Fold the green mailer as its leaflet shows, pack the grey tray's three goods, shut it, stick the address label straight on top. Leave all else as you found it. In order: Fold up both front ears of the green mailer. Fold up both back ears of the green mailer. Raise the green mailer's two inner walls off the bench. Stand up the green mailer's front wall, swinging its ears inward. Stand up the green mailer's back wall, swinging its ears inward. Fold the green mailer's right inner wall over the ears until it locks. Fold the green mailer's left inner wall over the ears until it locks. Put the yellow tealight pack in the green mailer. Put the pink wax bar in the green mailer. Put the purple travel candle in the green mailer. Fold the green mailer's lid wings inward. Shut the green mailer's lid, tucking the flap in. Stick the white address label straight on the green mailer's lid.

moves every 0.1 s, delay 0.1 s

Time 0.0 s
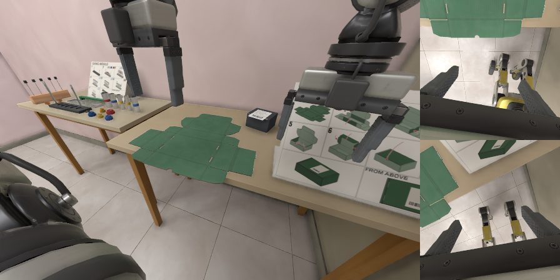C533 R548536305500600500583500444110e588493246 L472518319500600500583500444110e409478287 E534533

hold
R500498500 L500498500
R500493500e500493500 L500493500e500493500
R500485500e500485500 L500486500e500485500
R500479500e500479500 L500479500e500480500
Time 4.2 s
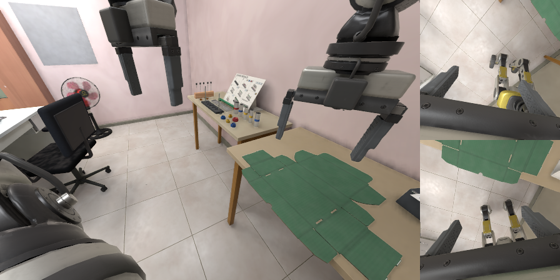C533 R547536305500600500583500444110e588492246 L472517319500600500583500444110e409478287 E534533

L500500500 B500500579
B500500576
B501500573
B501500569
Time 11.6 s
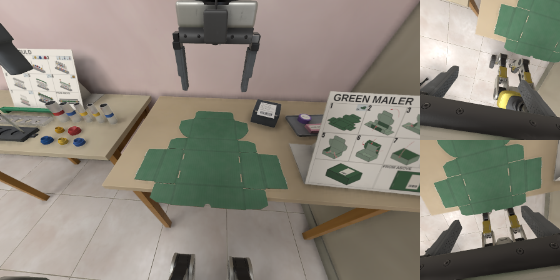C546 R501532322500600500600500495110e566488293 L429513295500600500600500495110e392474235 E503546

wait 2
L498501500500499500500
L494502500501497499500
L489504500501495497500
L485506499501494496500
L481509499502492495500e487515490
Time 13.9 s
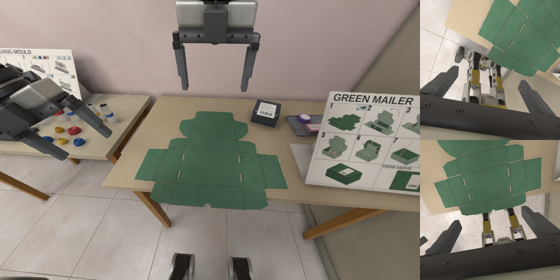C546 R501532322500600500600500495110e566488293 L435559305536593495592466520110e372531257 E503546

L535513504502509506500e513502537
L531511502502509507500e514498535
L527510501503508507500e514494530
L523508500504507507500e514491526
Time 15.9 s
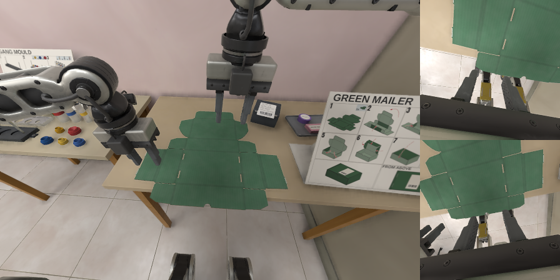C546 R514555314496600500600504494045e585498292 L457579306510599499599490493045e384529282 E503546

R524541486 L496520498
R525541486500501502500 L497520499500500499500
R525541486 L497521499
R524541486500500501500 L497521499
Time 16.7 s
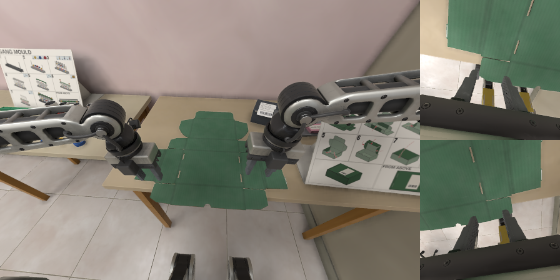C546 R536591302491600501599509494045e608516282 L454597305511599499599489493045e382534278 E503546

R519531490500501501500 L498511499
R511518494 L499507499
hold
R500500500
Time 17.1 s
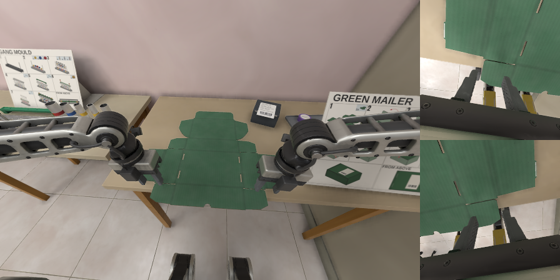C546 R541600299490599501599510493045e612521278 L454600305511599499599489493045e382536278 E503546

hold
R500502500 L500501500
R499511502 L501511501500499501500
R499521503 L502521503
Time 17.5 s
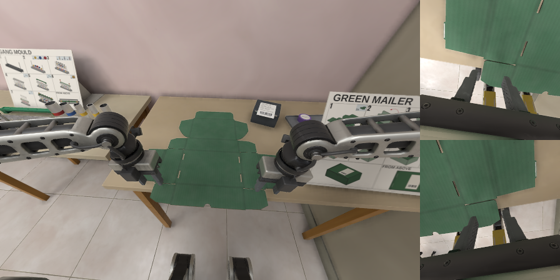C546 R541602299490599501599510493045e611522279 L454602305510599499599490493045e382537278 E503546

R499526504500499499500 L503526503500500501500
R497525503500499499500e491508511 L504524503
R492516502 L508515502
R488505502 L512505500
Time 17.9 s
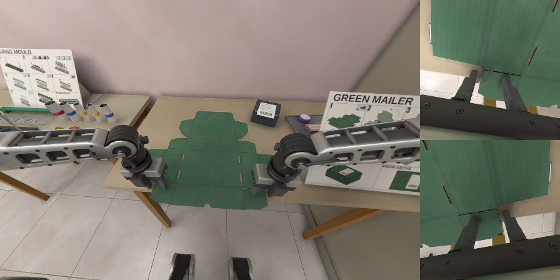C546 R540610301492600501599508493047e608525284 L455610307508600500599492494047e385541282 E503546

R488505502 L512505500500500499500
R490505502
hold
hold
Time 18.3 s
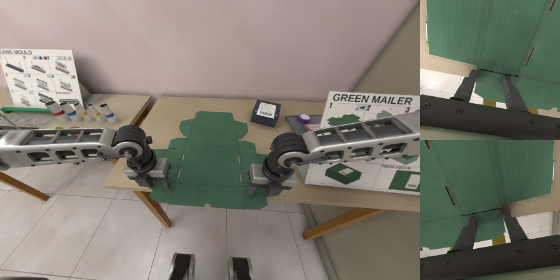C546 R538610301495600500600505493047e605525286 L457610306506600500600494494047e387541284 E503546

R493502501 L507502499
R492498501 L508498499499501495500
R490484502501500509500 L510484499499500492500
R486470502501500513500 L514470499500500488500
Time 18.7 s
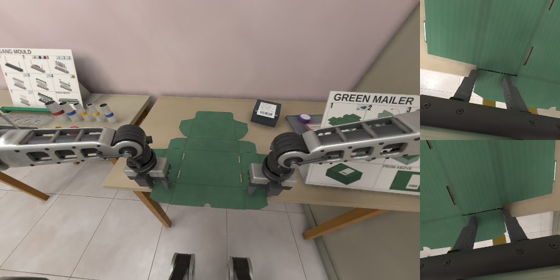C546 R538606300490599501599510493048e607524284 L457606306510600499599490495048e386540282 E503546

R485472501501499512500 L515473498500501488500
R489487500501499510500 L511487499499501490507
R505504499 L496504500
R518512498 L483513500
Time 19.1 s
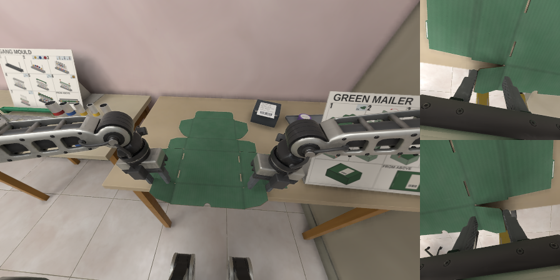C546 R537602301481598501598519493045e612523278 L458601306519598498598481494045e382538278 E503546

R516510498 L483511500500500498500
hold
R501500500
hold
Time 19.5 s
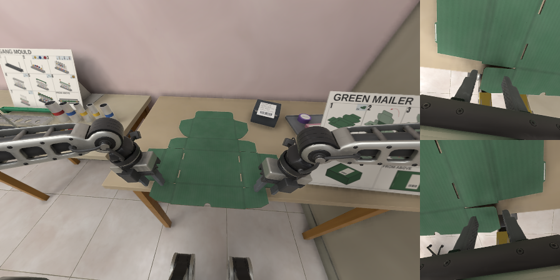C546 R541604300479598501598521494045e615525274 L454604306521598498598479494045e380538274 E503546

hold
hold
R498510502 L501509501
R496517503 L504517501e503504505
R492513502 L509514501e506502510
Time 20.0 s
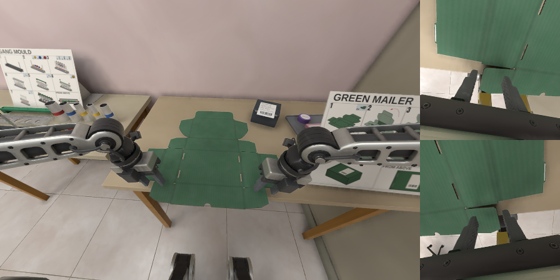C546 R540607301479598501598521494045e614527276 L454607306521598499598479494045e380539275 E503546

R488502501 L513502500e507501511
R486488501 L514488499e507499510
R485477502 L515478499
R478473502 L522474498
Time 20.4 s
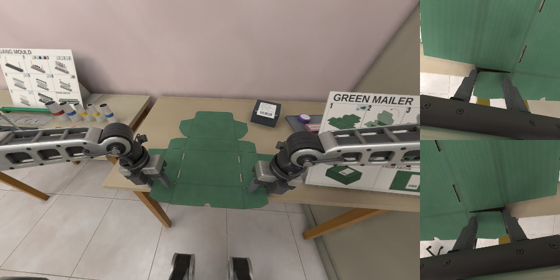C546 R537606301481598501598519493048e611525279 L458606306519598499598481494048e383538279 E503546

R471478502e483488517 L524478498
R466489502e476492523 L502489500
R462496502 L475496501
R460499502 L462499502
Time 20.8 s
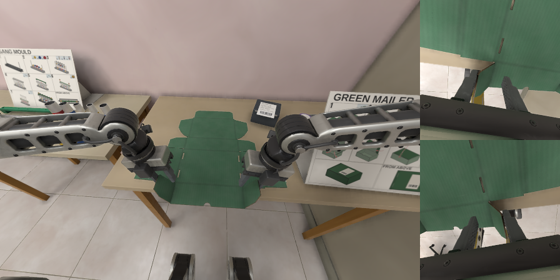C546 R524598302480598501598520494045e601521289 L461598306520598498598480494045e382536278 E503546

R461499503 L466499502
R462497503 L493497501
R462496503500500501500 L523496498500500499500
R460503503501500506500 L540503497500500495500
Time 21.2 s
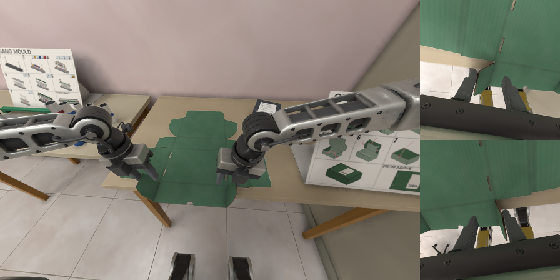C546 R505597303479598501598521493045e586522298 L455597306521598499597478494045e380535275 E503546

R460512503501500512500e481514509 L542513497499500490500
R469522502501500514500e493523503 L532522498499500486500e507508508
R481527501501500513500 L519527499499500486500e500513496
R492519500501500509500 L508519500500500491500
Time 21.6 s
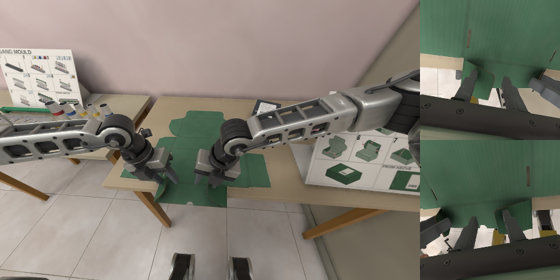C546 R492605304462593502592538494045e581531300 L469605306538592497592462494045e383541279 E503546

R498507500
hold
R500504500499500500500 L500501500500500500500
R508492500499500497500 L492489501500500503500
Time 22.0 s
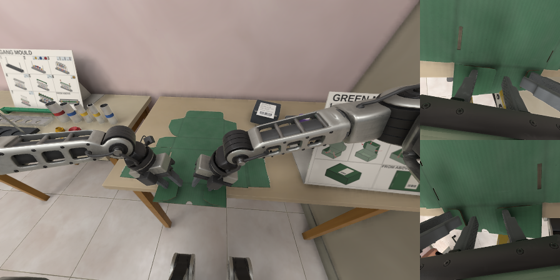C546 R492605304460592503591540494045e582532300 L469606306540592498591460494045e383542278 E503546

R518478499499500492500 L482475501500500508500
R528465498499500488500 L473464501501500512500
R535462497499500485500 L465463502501500515500
R543471499499500484500 L457471505501500516500
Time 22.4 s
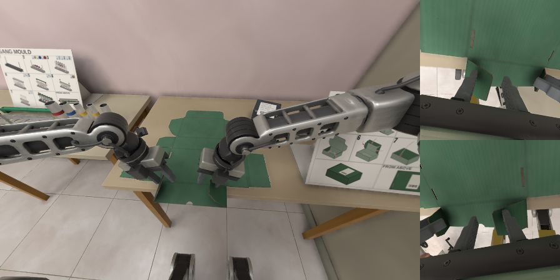C546 R500595304473596502596527493045e586521298 L461595306527596499596473494045e380535275 E503546

R547482504499500486500 L454482510500500514500
R541494518499500490500 L463494524500500510500
R531503534e510497493 L474503538500500506500
R522508545499500498500e504503498 L484508547
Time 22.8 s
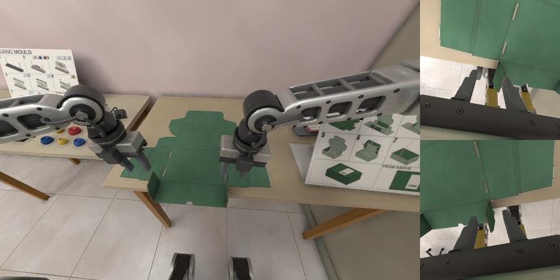C546 R518589309490599501599510493045e593516294 L444589314510599499599490494045e379532274 E503546

R517509548500500499500 L490510550e514501522
R513511548 L494512550e517503524
R511513548 L496513550e521504527
R508516548 L499517549
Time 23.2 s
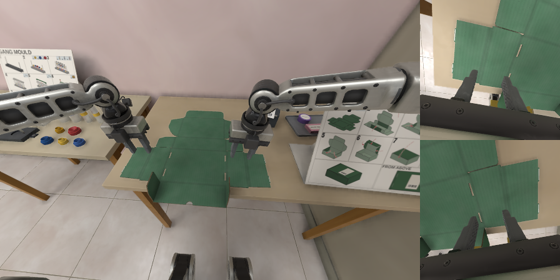C546 R526594332491600500599509493045e591520296 L439594337509600499599491494045e386533284 E503546

R504518547 L502518549501500499500
R503517543501500501500 L503517544
R502515536 L503515537501500499500
R501509522 L502509522
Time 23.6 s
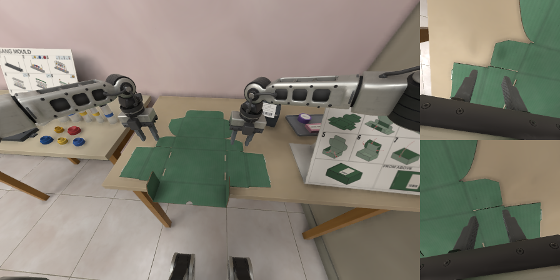C546 R528601350490599500599510493045e582527300 L440600356510599499599490494045e398537295 E503546

hold
L501500501
L501500500
hold
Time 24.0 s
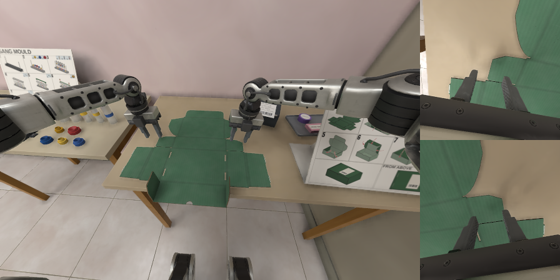C546 R527602352490599501599510493045e581528301 L440601358510599499599490493045e399537296 E503546

hold
R503509500 L504509501
R505518500 L509518501500501501500
R506522500499501499500 L511522501
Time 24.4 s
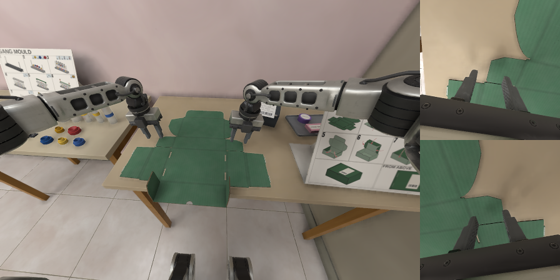C546 R529606352490599501599510493045e581530301 L443606358510600499599490493045e401539297 E503546

R505520500 L511520501
R497512500 L512512501
R489504500 L514504499
R488503501 L512503499
